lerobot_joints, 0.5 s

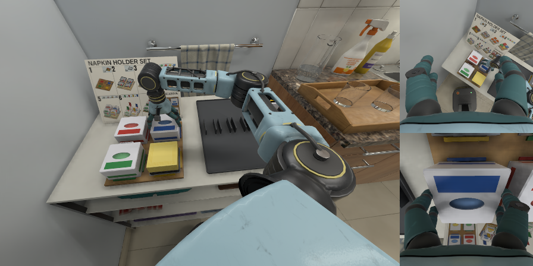R joints 87 44 -84 89 82 -93 -10, 539 -220 82, 7 -5 -100, 58 82 0, 112, tips 18 -64 131, 19 66 130, -19 65 131, -19 -64 131. L joints 164 -5 -121 32 -41 101 -56, 445 30 610, 64 -7 -77, -4 -100 6, 112, tips 19 66 131, 19 -66 131, -19 -66 131, -19 66 131. Torso joints 606. Base. Head -41 49. Camera 112 -53 503, 49 -43 -75, -66 -75 0
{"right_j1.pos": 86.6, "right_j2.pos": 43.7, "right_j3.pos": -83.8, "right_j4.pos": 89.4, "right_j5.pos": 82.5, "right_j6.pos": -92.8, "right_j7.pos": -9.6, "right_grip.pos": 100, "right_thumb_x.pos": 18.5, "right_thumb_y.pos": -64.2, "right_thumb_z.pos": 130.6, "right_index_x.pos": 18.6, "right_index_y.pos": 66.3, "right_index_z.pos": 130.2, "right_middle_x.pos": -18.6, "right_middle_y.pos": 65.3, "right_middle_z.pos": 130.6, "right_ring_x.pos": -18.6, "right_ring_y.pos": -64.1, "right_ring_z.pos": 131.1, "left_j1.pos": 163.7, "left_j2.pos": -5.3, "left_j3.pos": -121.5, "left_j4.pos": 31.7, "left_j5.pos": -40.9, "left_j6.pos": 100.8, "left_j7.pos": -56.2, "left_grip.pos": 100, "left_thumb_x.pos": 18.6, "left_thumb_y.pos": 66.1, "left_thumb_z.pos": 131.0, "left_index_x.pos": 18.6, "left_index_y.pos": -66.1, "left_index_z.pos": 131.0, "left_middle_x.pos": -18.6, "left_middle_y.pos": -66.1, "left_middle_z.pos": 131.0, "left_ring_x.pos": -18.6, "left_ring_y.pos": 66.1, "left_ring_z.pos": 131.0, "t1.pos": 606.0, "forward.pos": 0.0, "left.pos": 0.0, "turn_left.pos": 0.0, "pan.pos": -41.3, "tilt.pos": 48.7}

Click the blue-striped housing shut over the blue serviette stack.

{"right_j1.pos": 85.4, "right_j2.pos": 43.5, "right_j3.pos": -84.3, "right_j4.pos": 88.9, "right_j5.pos": 81.6, "right_j6.pos": -91.6, "right_j7.pos": -9.7, "right_grip.pos": 89, "right_thumb_x.pos": 18.5, "right_thumb_y.pos": -36.2, "right_thumb_z.pos": 135.5, "right_index_x.pos": 18.6, "right_index_y.pos": 20.6, "right_index_z.pos": 134.4, "right_middle_x.pos": -18.6, "right_middle_y.pos": 20.2, "right_middle_z.pos": 134.7, "right_ring_x.pos": -18.6, "right_ring_y.pos": -22.1, "right_ring_z.pos": 135.1, "left_j1.pos": 163.3, "left_j2.pos": -5.7, "left_j3.pos": -121.6, "left_j4.pos": 30.8, "left_j5.pos": -41.0, "left_j6.pos": 101.0, "left_j7.pos": -56.5, "left_grip.pos": 100, "left_thumb_x.pos": 18.6, "left_thumb_y.pos": 66.1, "left_thumb_z.pos": 131.0, "left_index_x.pos": 18.6, "left_index_y.pos": -66.1, "left_index_z.pos": 131.0, "left_middle_x.pos": -18.6, "left_middle_y.pos": -66.1, "left_middle_z.pos": 131.0, "left_ring_x.pos": -18.6, "left_ring_y.pos": 66.1, "left_ring_z.pos": 131.0, "t1.pos": 605.9, "forward.pos": -0.1, "left.pos": 0.0, "turn_left.pos": 0.0, "pan.pos": -41.3, "tilt.pos": 48.7}
